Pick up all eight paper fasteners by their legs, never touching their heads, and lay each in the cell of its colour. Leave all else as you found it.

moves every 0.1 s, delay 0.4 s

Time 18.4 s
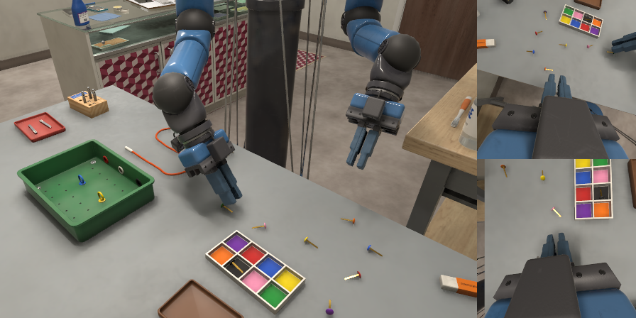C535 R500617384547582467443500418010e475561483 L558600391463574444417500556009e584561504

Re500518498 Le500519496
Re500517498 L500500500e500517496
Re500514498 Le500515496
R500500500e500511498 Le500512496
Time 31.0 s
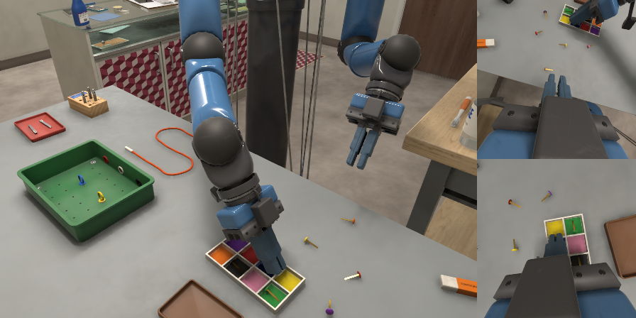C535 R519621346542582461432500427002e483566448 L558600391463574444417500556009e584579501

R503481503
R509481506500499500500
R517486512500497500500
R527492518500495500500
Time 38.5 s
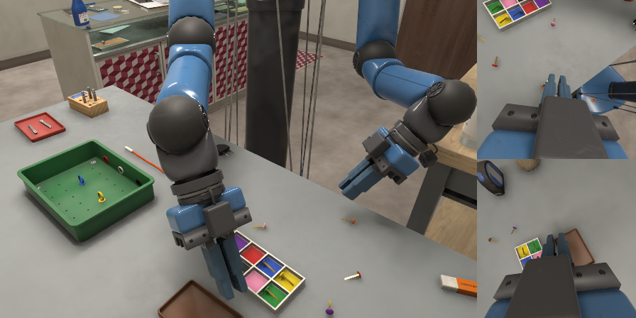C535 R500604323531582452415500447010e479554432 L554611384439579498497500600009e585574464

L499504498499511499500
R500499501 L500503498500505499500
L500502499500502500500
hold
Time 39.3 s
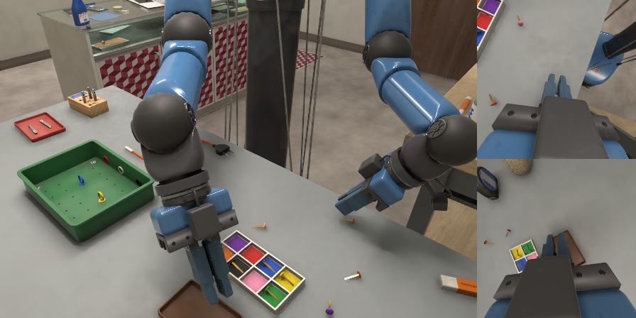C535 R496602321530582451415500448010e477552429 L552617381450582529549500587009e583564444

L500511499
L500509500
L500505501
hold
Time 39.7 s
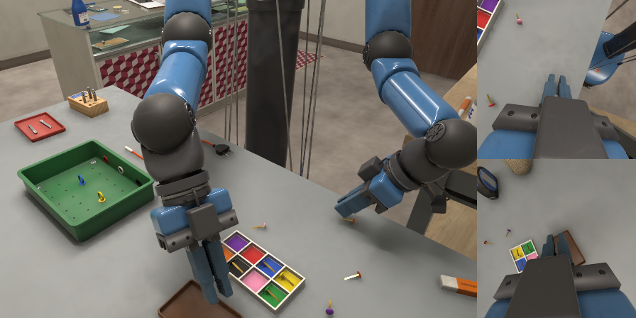C535 R496602321530582451415500448010e477552429 L552619381450582528549500587009e583563444

hold
L500501500500499500491
hold
hold
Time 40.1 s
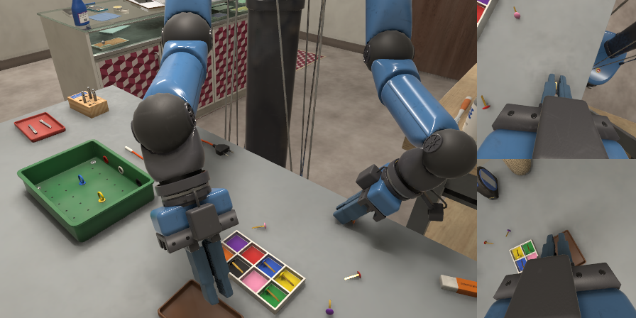C535 R496602321530582451415500448010e477552429 L552622381450582528549500587009e583563443

hold
hold
hold
L500496500
L500487500
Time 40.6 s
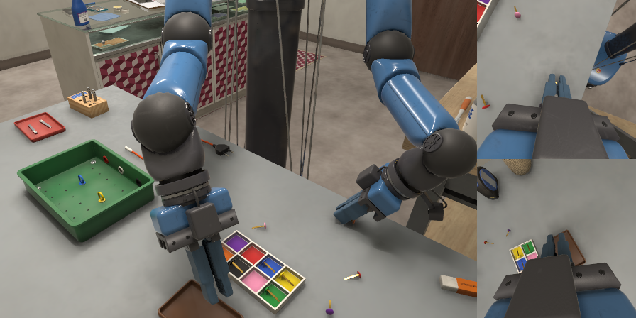C535 R496602321530582451415500448010e477552429 L553622381450582528549500587002e583563443

L494481498500497500500
L484481494500490500500
L473484488500482500500
L462489483500474500500
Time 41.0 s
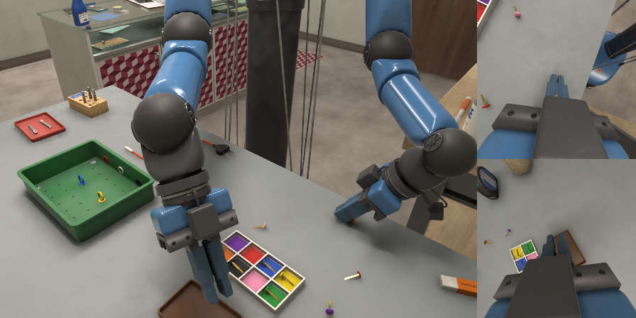C535 R496602321530582451415500448010e477552429 L553622381450582528549500587002e583563443

L456493480500470500500
L455495479500469501500
L455497479499469501500
L455499478499468500500
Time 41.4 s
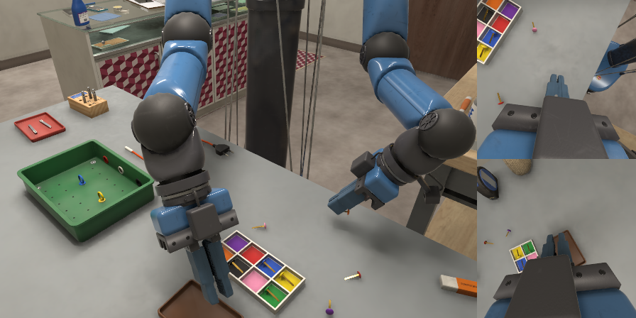C535 R496602321530582451415500448010e477552429 L546614377446582520535500594002e581565446

L455500478499469500500
L455501479499470500500
L456503479500471500500
L456505479499473500500
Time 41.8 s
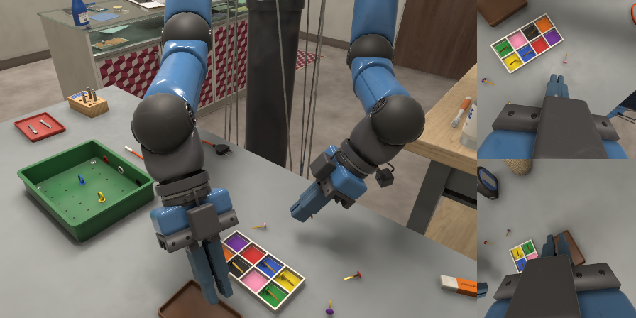C535 R496602321530582451415500448010e477552429 L526612368443582494489500599002e575567450

L462506483499478500500
L473506488499486500500
L485505493500493500500
L493503496
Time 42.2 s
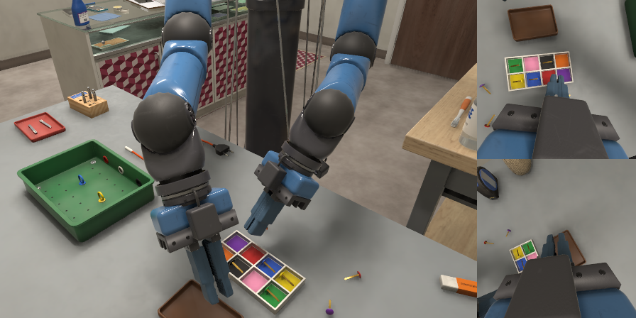C535 R496602321530582451415500448010e477552429 L506613359452582469445499584002e565565450

hold
L500500500
hold
hold
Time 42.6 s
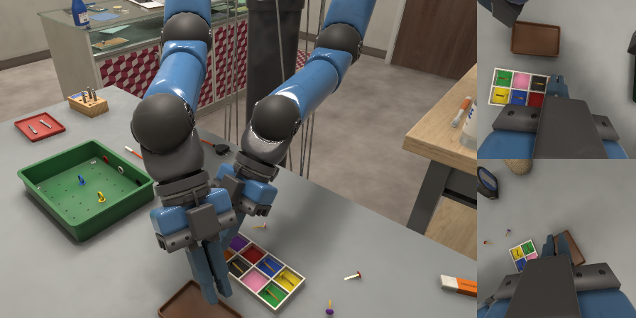C535 R496602321530582451415500448010e477552429 L493616353461582459427500569002e556560446

L500504501
L500508502
L500509501
L500510501
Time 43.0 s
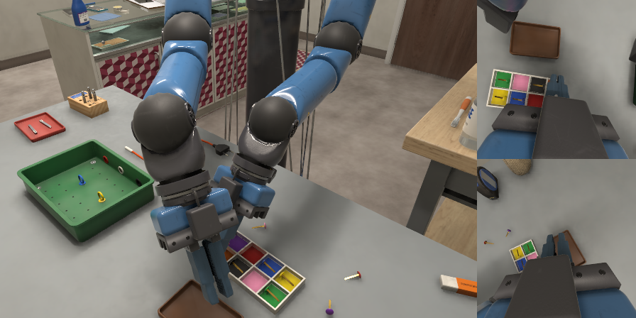C535 R496602321530582451415500448010e477552429 L493616352461582459427500569002e556560446

L500507500
L500504500
hold
hold
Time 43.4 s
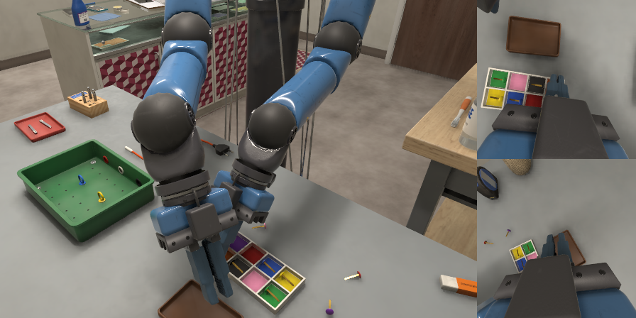C535 R496602321530582451415500448010e477552429 L493620353461582459427500569002e555559446

hold
L500500501500500500510
L500500501500500500508
L500500500
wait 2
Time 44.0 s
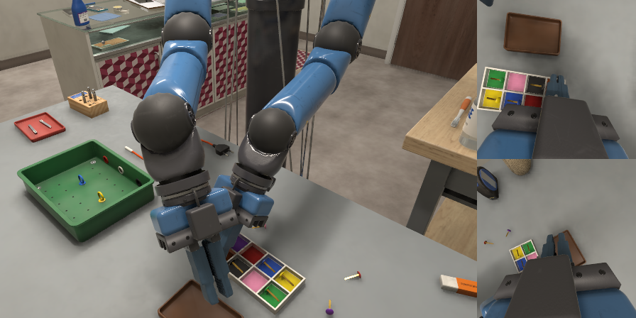C535 R496602321530582451415500448010e477552429 L493621353461582459427500569002e555559445

hold
L500495500
L500486501
L502481503500503500500
L505482508500509500500
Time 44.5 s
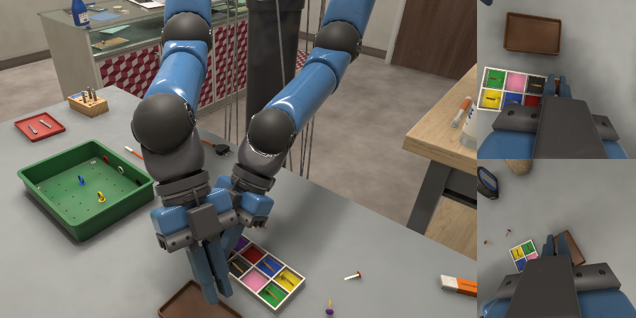C535 R496602321530582451415500448010e477552429 L493621353461582459427500569010e555559445

L509486512499516500500
L513491517500522500500
L515496521500525500500
L516500522500527500500
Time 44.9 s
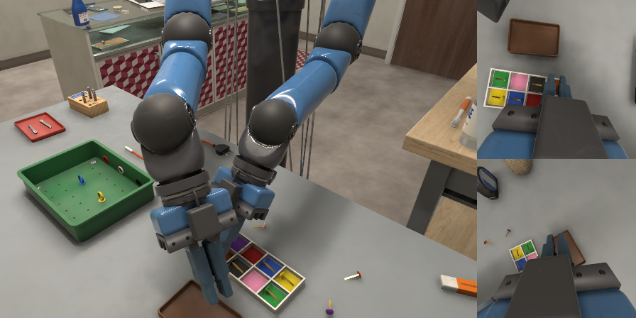C535 R496602321530582451415500448010e477552429 L493616353460582459429500570010e556560446

L517504523501527500500
L518506524501527500500
L516509522500523500500
L512510516500516500500
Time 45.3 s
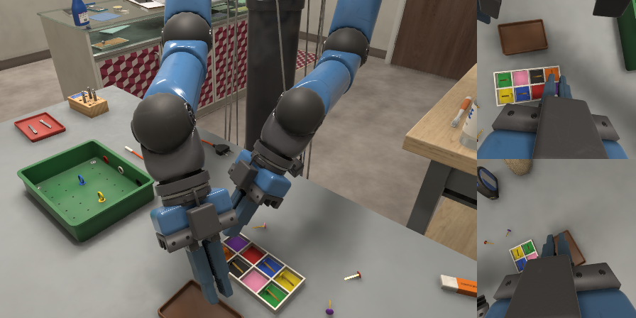C535 R496602321530582451415500448010e477552429 L498612361449582473453500588010e562564449

L508507510501509500500
L504504505
hold
L500501501
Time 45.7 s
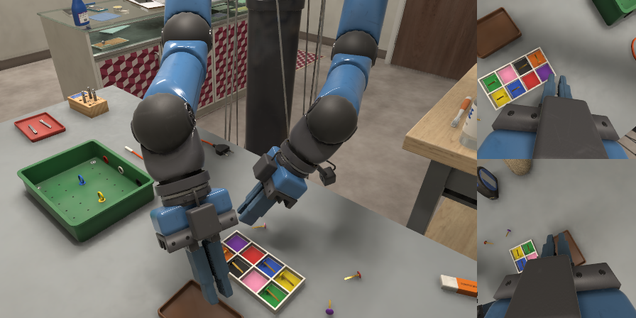C535 R496602321530582451415500448010e477552429 L506615371443582494491501600010e567565449

hold
hold
hold
L501503500
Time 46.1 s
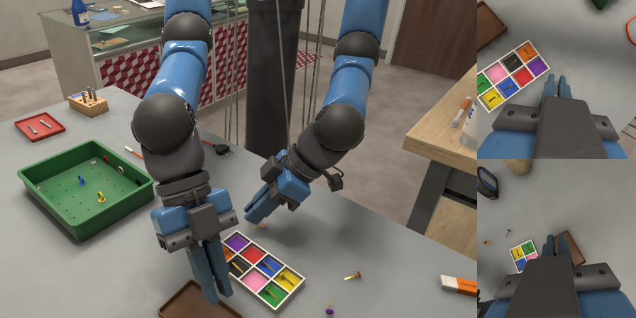C535 R496602321530582451415500448010e477552429 L508617373443582500499500600010e568565449

L501508500
L500510500
L500510499
L500508500
L500504500
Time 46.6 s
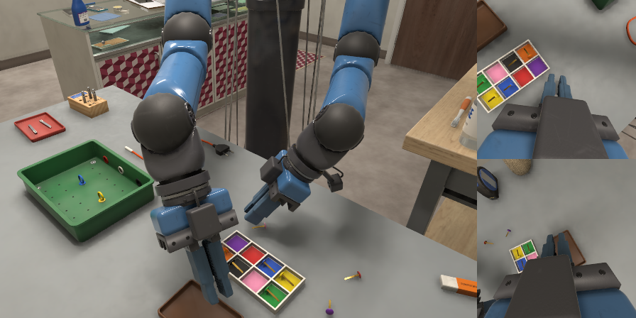C535 R496602321530582451415500448010e477552429 L508618374443582499499500600010e568565449

L500502500
hold
hold
L500500500500500500490
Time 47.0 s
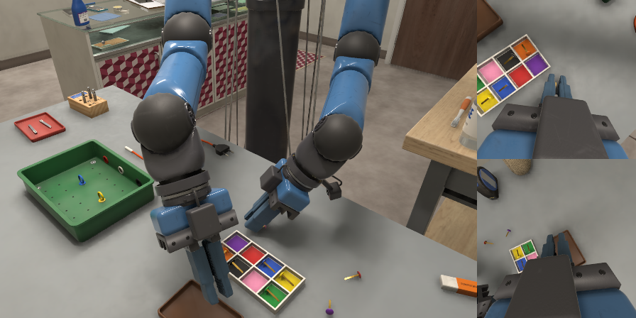C535 R496602321530582451415500448010e477552429 L508622373443582500499499600010e568565449

hold
hold
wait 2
L500500501500500500500
L500495501
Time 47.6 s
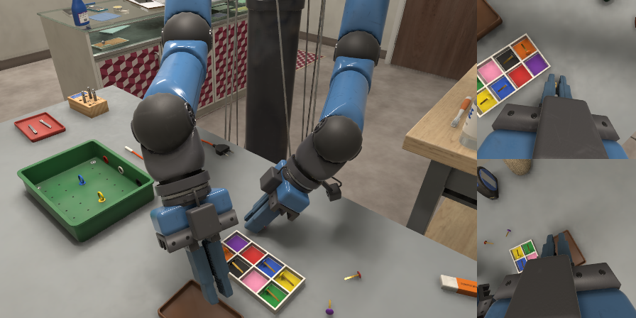C535 R496602321530582451415500448010e477552429 L508622373443582500499500600010e568565449

L500487501
L500481496500497500500
L499480489500491500500
L498483479500485500500
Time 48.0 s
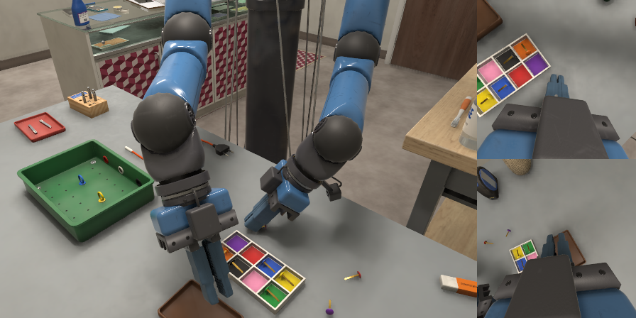C535 R496602321530582451415500448010e477552429 L508622373443582499498500600002e568565449

L498488470500478500500
L498493465500474500500
L498497463499473500500
L498500461499473500500
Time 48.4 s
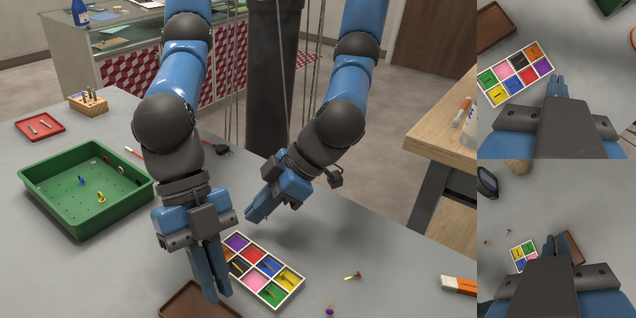C535 R496602321530582451415500448010e477552429 L508615370443582494489500599002e568565449

L499504461500473500500
L499506466500477500500
L499508475499484500500
L500507485499491500500
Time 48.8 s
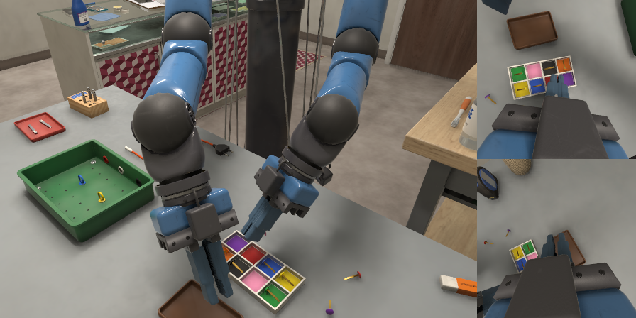C535 R496602321530582451415500448010e477552429 L507612354450582473452500588002e565563446

L500504493
hold
L500500500
hold
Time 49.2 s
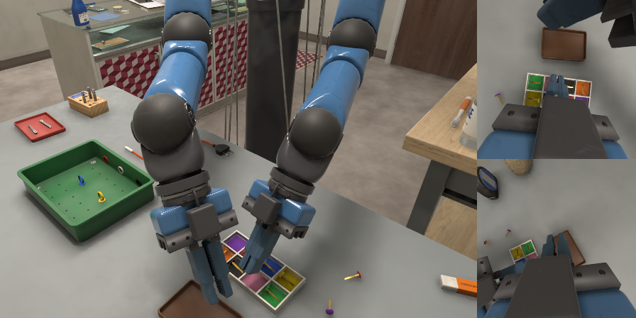C535 R496602321530582451415500448010e477552429 L507615341460582459428500570002e561556439

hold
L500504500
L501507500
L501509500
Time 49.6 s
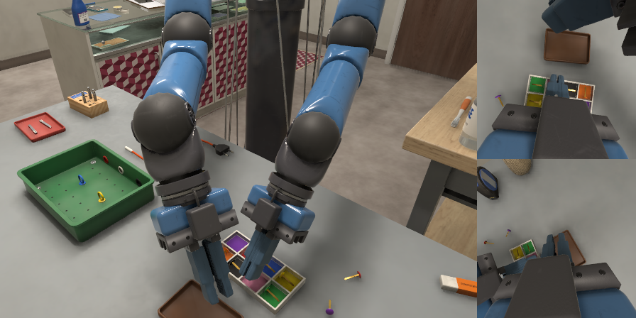C535 R496602321530582451415500448010e477552429 L507616340460582458427500569002e560555437

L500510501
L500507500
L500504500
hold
